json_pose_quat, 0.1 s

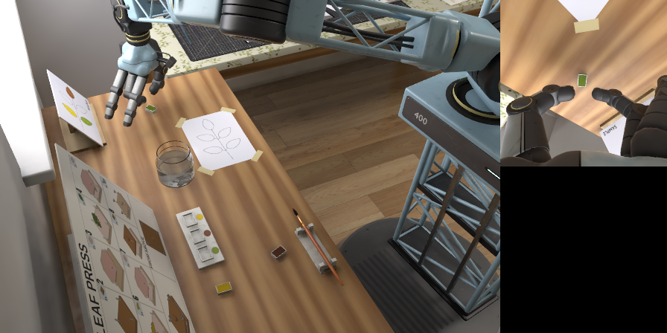R 576 -634 50, 1 1 -100, 87 50 1, 27, tips 0 -27 158, 30 125 157, 0 24 160, -30 125 157. Camera 925 460 910, -37 -60 -71, -85 52 1
{"arm": {"position": [0.576, -0.634, 0.050], "rotation": [0.000, -0.501, -0.865, -0.007], "gripper": 0.027, "thumb": [0.000, -0.027, 0.158], "index": [0.030, 0.125, 0.157], "middle": [0.000, 0.024, 0.160], "ring": [-0.030, 0.125, 0.157]}}

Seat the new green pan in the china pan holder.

{"arm": {"position": [0.576, -0.634, 0.043], "rotation": [0.000, -0.505, -0.863, -0.007], "thumb": [0.000, -0.026, 0.158], "index": [0.030, 0.124, 0.157], "ring": [-0.030, 0.124, 0.157]}}
